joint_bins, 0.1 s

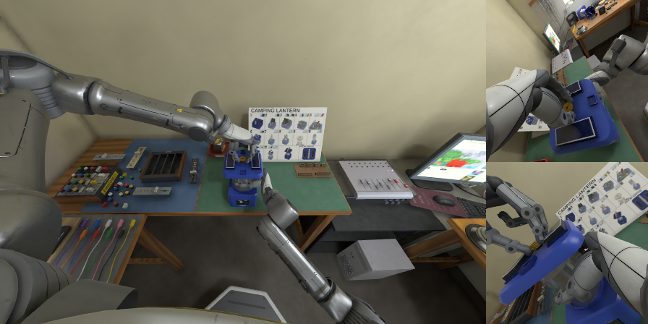R joints 7 11 -45 109 -20 -31 114, 563 72 164, 31 92 -23, 95 -32 0, 88, tips 10 -1 134, 24 102 136, 6 103 135, -11 104 131. L joints 90 62 -94 125 81 -34 14, 561 74 256, 0 1 -100, -32 95 1, 17, tips 16 -34 133, 25 -67 135, 7 -69 135, -11 -45 61. Torso joints 789. Base. Head 8 46. Camera 134 12 687, 69 10 -72, 14 -99 0

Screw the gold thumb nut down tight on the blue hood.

129 128 128 129 129 127 128 180 128 128 127 128 128 128 128 128 128 128 128 128 119 123 147 114 161 106 76 7 128 128 128 128 128 128 128 128 128 128 128 128 126 128 128 128 128 128
